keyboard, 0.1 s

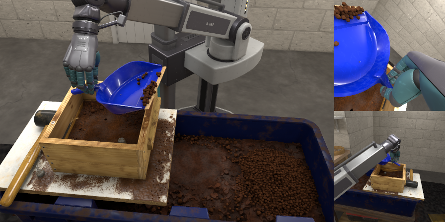R -203 451 585, -5 100 -2, -9 -3 -100, 16, tips 17 32 122, 18 64 123, 4 62 123, -12 52 117, -28 59 108. Camera 781, -1 68 73, 100 1 0

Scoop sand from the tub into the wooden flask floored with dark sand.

> a23 w8 e1 j1 x15
